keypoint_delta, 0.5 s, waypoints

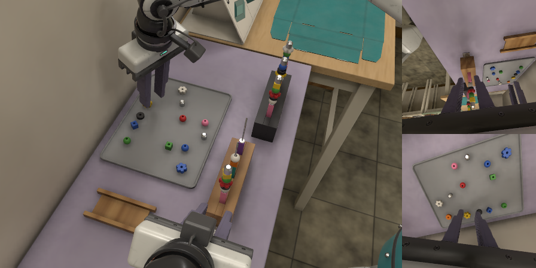R -90 546 523, -12 99 12, -69 1 -73, 30. L 33 494 223, 24 71 66, -94 1 33, 28. Base. Camera 605, 2 79 61, 100 -3 0

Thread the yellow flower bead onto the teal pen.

R483509522499498504496498506 L500500500499500500499500500 B500500500
